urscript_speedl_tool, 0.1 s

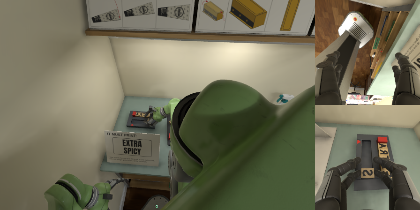R -67 744 520, -67 73 14, 9 -10 99, 28, tips 18 -23 147, 18 22 147, -18 23 147, -18 -23 147. L -169 661 60, 30 95 2, -7 0 100, 126, tips 18 74 147, 18 -74 147, -18 -74 147, -18 74 147. Base. Head -50 49. Camera 1629, 0 75 66, 100 0 0

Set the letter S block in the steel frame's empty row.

speedl(in_tool([-0.007, 0.000, 0.011, 0.00, -0.12, -0.03]), a=5) # right
rq_move(198) # right
set_thumb([0.000, 0.000, 0.000]) # right
set_index([0.000, 0.000, 0.000]) # right
set_middle([0.000, 0.000, 0.000]) # right
set_ring([0.000, 0.000, 0.000]) # right
speedl(in_tool([0.000, 0.000, 0.000, 0.00, 0.00, 0.00]), a=5) # left
rq_move(0) # left
set_thumb([0.000, 0.000, 0.000]) # left
set_index([0.000, 0.000, 0.000]) # left
set_middle([0.000, 0.000, 0.000]) # left
set_ring([0.000, 0.000, 0.000]) # left
set_base([0.000, 0.000, 0.00])
set_head([0.00, 0.00])
